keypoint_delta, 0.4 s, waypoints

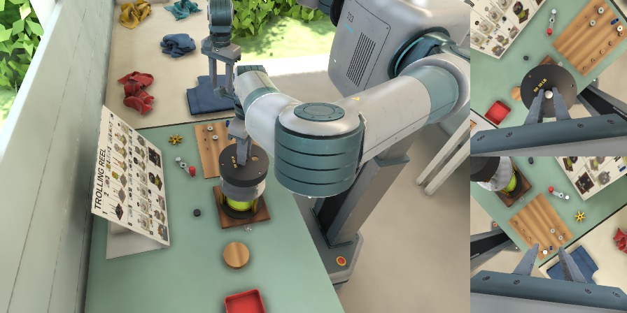R -31 608 884, 0 100 0, -84 0 55, 52. L 46 630 565, 0 100 0, 42 0 91, 21. Base. Camera 874, 2 74 67, 100 -3 0

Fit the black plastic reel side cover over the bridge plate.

R500500500500500499500500499 L500546499491501481509501519 B500500500
